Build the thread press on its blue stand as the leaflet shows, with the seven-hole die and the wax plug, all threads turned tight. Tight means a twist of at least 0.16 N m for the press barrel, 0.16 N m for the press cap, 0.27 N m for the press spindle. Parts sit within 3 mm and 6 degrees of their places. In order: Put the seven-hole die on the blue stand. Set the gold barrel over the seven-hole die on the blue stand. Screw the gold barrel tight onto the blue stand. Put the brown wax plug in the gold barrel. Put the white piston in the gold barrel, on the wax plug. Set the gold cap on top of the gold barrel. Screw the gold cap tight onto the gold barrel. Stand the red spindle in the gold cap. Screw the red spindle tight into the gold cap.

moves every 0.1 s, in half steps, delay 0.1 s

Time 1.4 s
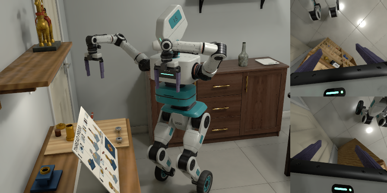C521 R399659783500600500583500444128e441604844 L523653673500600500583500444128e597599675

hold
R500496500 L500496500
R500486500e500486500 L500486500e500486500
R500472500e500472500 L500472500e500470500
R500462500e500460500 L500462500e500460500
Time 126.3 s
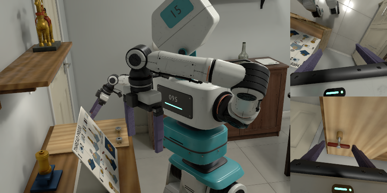C521 R406688669442581492513500401102e519638662 L493618456500600500561500421128e564565435

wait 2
R500500500500500500460
R500500500500500500460
R500500500500500500460
hold
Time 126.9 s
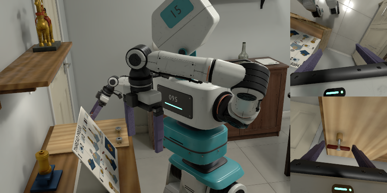C521 R406689669442581492513500401102e519638662 L493618456500600500561500421128e564565435

R500500500500500500460
R500500500500500500490
R500496500500500500490
R500476500500500500490
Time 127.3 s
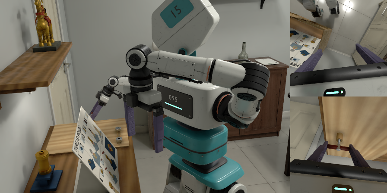C521 R406689669442581492513500401079e519638662 L493618456500600500561500421128e564565435

R499454498e500488504
R497440495e492484507
R490434490e487478510
R473434469e470476512
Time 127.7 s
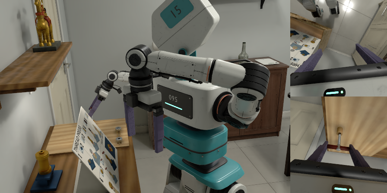C521 R405679668442581492513500401079e519636663 L493618456500600500561500421128e564565435

R457442448500502500500e457476513
R446458432e447480512
R442472420e439480509
R443482415500500500500e432480506
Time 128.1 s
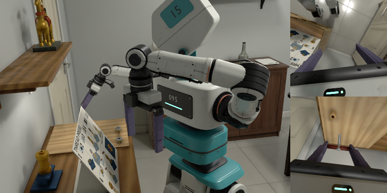C521 R396668656442581493512500401079e510630666 L493618456500600500561500421128e564565435

R445486414500502500500e428480502
R449488409e427484497
R454490406e427482493
R463490401e430482489
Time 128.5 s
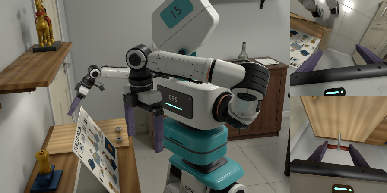C521 R384665636442581494511500401079e494626666 L493618456500600500561500421128e564565435

R471490399500502500500e430480486
R484490399e433482483
R496488399498502501500
R508484397
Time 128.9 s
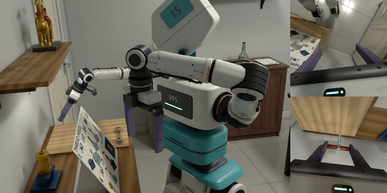C521 R379663614442581495509500400079e478622663 L493618456500600500561500421128e564565435

R518484398
R524484399500500500500
R524480399
R524480399500502500500
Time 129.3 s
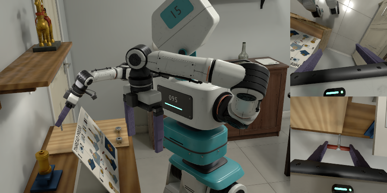C521 R383659591441581495509500400079e465617658 L493618456500600500561500421128e564565435

R522482400
R512480399
R502480398499500498500e427466424
R492480396e430460413
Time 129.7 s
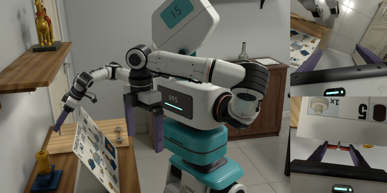C521 R386655569441581496508500400079e449612645 L493618456500600500561500421128e564565435

R484480399498502501500
R478482400
R473484403
R472488417500500500500
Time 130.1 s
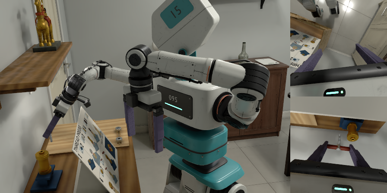C521 R383651547442581497506500400079e435604626 L493618456500600500561500421128e564565435

R473492432
R481500453
R489506472
R493506488
